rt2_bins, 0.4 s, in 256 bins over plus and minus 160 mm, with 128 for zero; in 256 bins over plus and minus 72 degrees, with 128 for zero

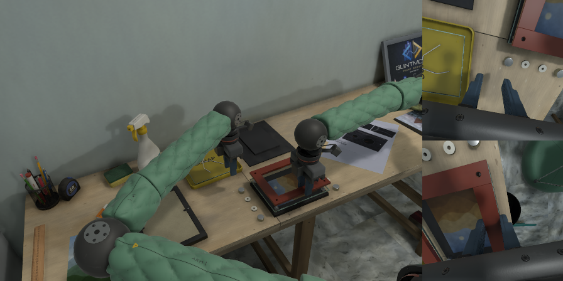R 554 38 67, 0 0 -100, -100 4 0, 26. L 729 207 91, 0 0 -100, -100 4 0, 33. Camera -35 563 844, 75 -29 -60, -42 -90 -9

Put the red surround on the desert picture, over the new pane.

0 128 128 120 128 128 128 255 128 128 128 128 128 128 179
